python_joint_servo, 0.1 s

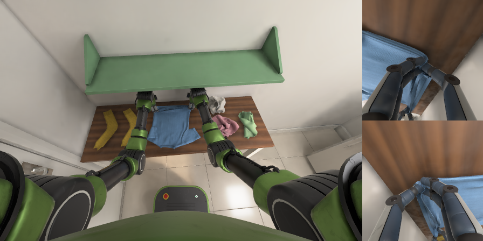R joints -14 28 71 -7 -58 -157, 692 -66 837, 1 14 -99, -100 9 0, 0, tips 0 -5 146, 12 4 147, -12 3 147. L joints -3 21 81 -6 -62 -158, 671 180 836, 3 -14 -99, 97 25 -1, 0, tips 0 5 145, 12 -4 146, -12 -6 147. Torso joints 621. Base. Camera 104 1 1612, 52 0 -85, 0 -100 0
right.servo_j([-0.239, 0.482, 1.234, -0.127, -1.018, -2.733])
right.gripper.move(0.000)
right.move_thumb(0.000, -0.005, 0.146)
right.move_index(0.012, 0.004, 0.147)
right.move_middle(-0.012, 0.003, 0.147)
left.servo_j([-0.055, 0.368, 1.409, -0.106, -1.076, -2.763])
left.gripper.move(0.000)
left.move_thumb(0.000, 0.005, 0.145)
left.move_index(0.012, -0.004, 0.146)
left.move_middle(-0.012, -0.006, 0.147)
torso.move(0.621)
base.move(0.000, 0.000, 0.000)

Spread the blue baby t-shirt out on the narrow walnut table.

right.servo_j([-0.233, 0.540, 1.141, -0.120, -0.995, -2.735])
right.move_thumb(0.000, 0.019, 0.131)
right.move_index(0.012, -0.016, 0.136)
right.move_middle(-0.012, -0.016, 0.136)
left.servo_j([-0.050, 0.423, 1.327, -0.102, -1.066, -2.766])
left.move_thumb(0.000, -0.018, 0.131)
left.move_index(0.012, 0.013, 0.136)
left.move_middle(-0.012, 0.015, 0.137)
